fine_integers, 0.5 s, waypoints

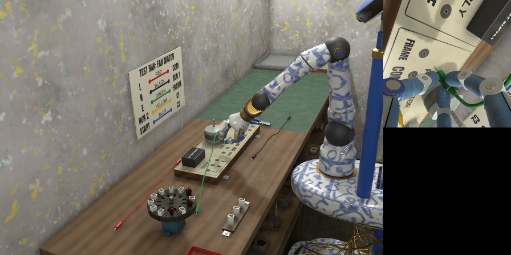R 508 122 105, 66 -3 -75, 75 1 66, 12, tips 0 -20 147, 12 0 144, -10 0 143. Base. Camera -113 1569 866, 43 -81 -41, -89 -45 -6
50835,12172,10512,17903,17890,6532,1243,0,-2035,14662,1213,-18,14392,-1017,17,14298,0,0,0

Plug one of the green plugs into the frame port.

50333,11577,9689,17916,17887,6486,38,0,-2038,14689,-767,-296,13292,747,-237,13354,3,-1,0
